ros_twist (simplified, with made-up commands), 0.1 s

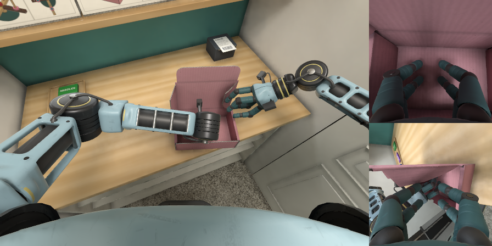R 439 -166 137, 1 77 -64, -1 -64 -77, 31, tips 18 -25 132, 19 22 131, -19 23 131, -19 -23 131. L 423 -52 27, 47 3 -88, 7 -100 0, 29, tips 19 23 131, 19 -23 131, -19 -22 131, -19 23 131. Base. Head 0 60. Camera 117 -2 584, 51 0 -86, 0 -100 0

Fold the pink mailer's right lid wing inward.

right_twist: {linear: {x: 0.006, y: -0.001, z: -0.003}, angular: {x: 0.00, y: 0.00, z: 0.00}}
right_gripper: {position: 0.033}
right_thumb: {thumb_x: 0.000, thumb_y: 0.000, thumb_z: 0.000}
right_index: {index_x: 0.000, index_y: 0.000, index_z: 0.000}
right_middle: {middle_x: 0.000, middle_y: 0.000, middle_z: 0.000}
right_ring: {ring_x: 0.000, ring_y: 0.000, ring_z: 0.000}
left_twist: {linear: {x: 0.004, y: -0.001, z: -0.002}, angular: {x: 0.00, y: 0.00, z: 0.00}}
left_gripper: {position: 0.029}
left_thumb: {thumb_x: 0.000, thumb_y: 0.000, thumb_z: 0.000}
left_index: {index_x: 0.000, index_y: 0.000, index_z: 0.000}
left_middle: {middle_x: 0.000, middle_y: 0.000, middle_z: 0.000}
left_ring: {ring_x: 0.000, ring_y: 0.000, ring_z: 0.000}
cmd_vel: {linear: {x: 0.000, y: 0.000}, angular: {z: 0.00}}
head: {pan: 0.00, tilt: 0.00}
